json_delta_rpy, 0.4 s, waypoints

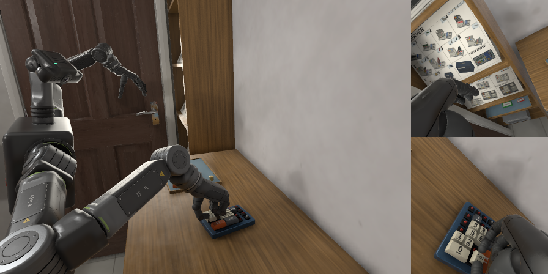R 408 -439 39, 0 0 -100, 99 -12 0, 6, tips 18 32 107, 18 60 108, 7 46 63, -10 42 56, -22 42 51. L 405 273 310, 0 0 -100, -100 0 0, 96, tips 15 12 123, 21 -106 124, 4 -106 125, -13 -107 122, -28 -104 102. Base. Camera 118 -959 451, 46 84 -29, 87 -49 -5

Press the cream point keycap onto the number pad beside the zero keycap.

{"right": {"position": {"x": 1.1, "y": 0.6, "z": -10.2}, "rotation": {"roll": 0.0, "pitch": 0.5, "yaw": 3.6}, "grip": 0.00, "thumb": {"thumb_x": 0.7, "thumb_y": 10.7, "thumb_z": -5.4}, "index": {"index_x": 2.3, "index_y": -10.1, "index_z": -5.3}, "middle": {"middle_x": 0.0, "middle_y": 0.0, "middle_z": -0.1}, "ring": {"ring_x": 0.0, "ring_y": 1.0, "ring_z": -1.0}, "little": {"little_x": 0.4, "little_y": 0.1, "little_z": 0.1}}, "left": {"position": {"x": 0.1, "y": 0.0, "z": 0.0}, "rotation": {"roll": -0.1, "pitch": 0.0, "yaw": 0.0}}, "base": {"forward": -0.2, "left": 0.0, "turn_left": 0.0}}
